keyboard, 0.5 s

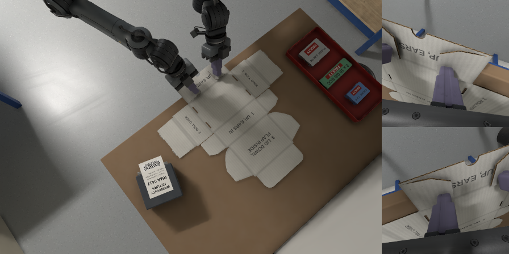R 16 913 362, 44 88 -19, 75 -24 62, 0. L 99 912 431, 10 88 -47, 75 24 62, 0. Base. Camera 939, 0 97 24, 100 0 0

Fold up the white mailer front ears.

R> a4 r39 s4 k1 j1 L> d7 r38 w5 i1 l1
